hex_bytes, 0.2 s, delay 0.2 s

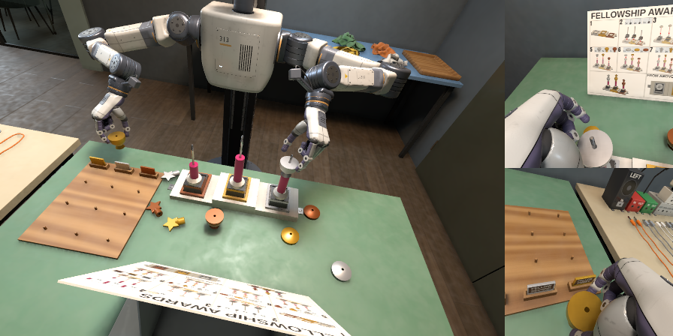R -392 544 658, 18 97 -19, -73 0 -68, 30, tips 15 15 124, 15 76 125, 7 44 66, -9 40 59, -21 40 53. L 157 419 488, -43 89 -17, -37 0 93, 43, tips 15 -7 124, 15 -87 125, 6 -44 74, -10 -40 66, -22 -39 60. Base. Camera 1417, 8 69 72, 99 -12 0

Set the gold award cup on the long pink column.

A3778074D8588006ADD7280080080080080080080080D7ED7F48097FB8008008008008008008008008008D6800800800800800800800800800800800800800800800800800800
